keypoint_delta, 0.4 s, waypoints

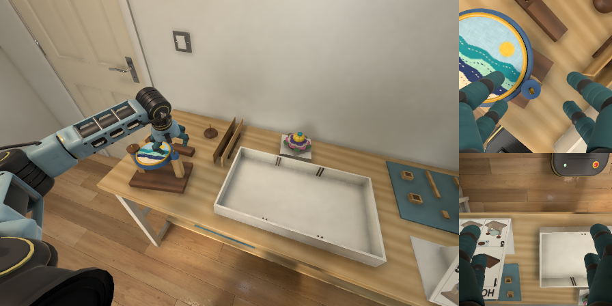R 426 310 36, 0 100 0, -94 0 34, 112, tips 19 -66 131, 19 66 131, -19 66 131, -19 -66 131. L -208 476 509, -6 94 34, 91 -9 40, 65, tips 19 40 131, 19 -40 131, -19 -40 131, -19 40 131. Base. Head 20 46. Camera 681, 0 72 70, 100 0 0

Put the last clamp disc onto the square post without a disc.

R501500500 L593508496524514447500500502t500500500i500500500m500500500r500500500 B500500500 E500500
